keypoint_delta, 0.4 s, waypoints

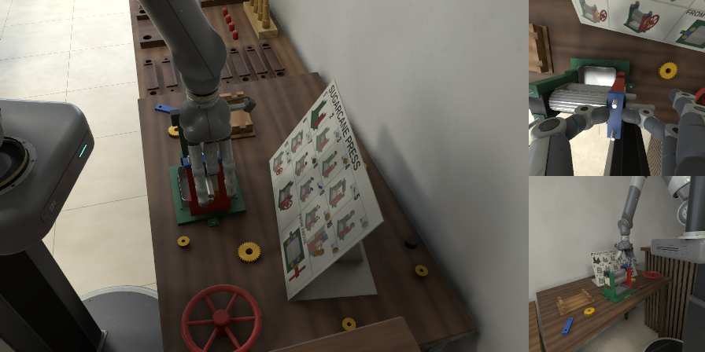R -120 659 671, -4 100 9, 26 9 -96, 16, tips 0 -23 158, 30 94 176, 0 16 160, -30 107 171. Base. Camera 845, 0 73 69, 100 0 0

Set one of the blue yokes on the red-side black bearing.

R500500500497500510503501490t500494500i500502500m500506500r500500500 B500500500
